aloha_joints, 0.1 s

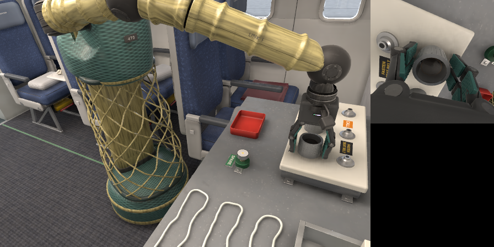R joints 102 -4 44 48 -47 -67 -77, 958 96 89, 1 0 -100, -91 -42 -1, 68. Torso joints 693. Camera 1182 -465 553, -68 48 -56, 62 78 -10
[1.783, -0.071, 0.769, 0.835, -0.816, -1.164, -1.352, 0.60, 0.693]

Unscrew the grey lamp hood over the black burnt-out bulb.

[1.803, -0.100, 0.692, 0.830, -0.729, -1.143, -0.908, 0.60, 0.692]
